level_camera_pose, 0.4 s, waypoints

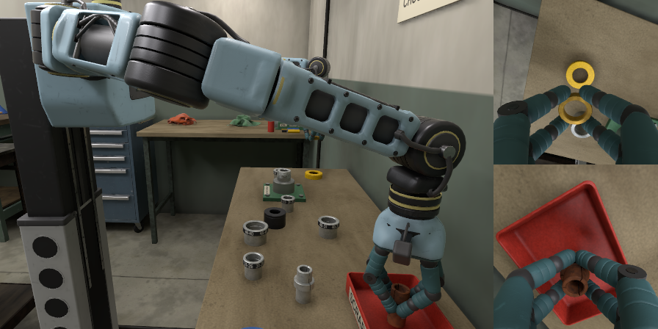R 213 305 387, 0 100 0, -86 0 51, 0, tips 19 -7 130, 19 6 129, -19 13 131, -19 -14 131. L 228 209 1077, 0 100 0, 24 0 -97, 8, tips 19 11 130, 19 -13 130, -19 -15 130, -19 14 130. Base. Camera 351, 0 27 96, 100 0 0
R553576347500600500414500551000t500500500i500500500m500500500r500500500 L557552519500600500524500403008t500500500i500500500m500500500r500500500 B500500500

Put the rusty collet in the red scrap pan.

R553576347500600500414500551032t499484501i500518501m500510500r500491500 L557552519500600500524500403000t498492497i503512496m503516493r503485493
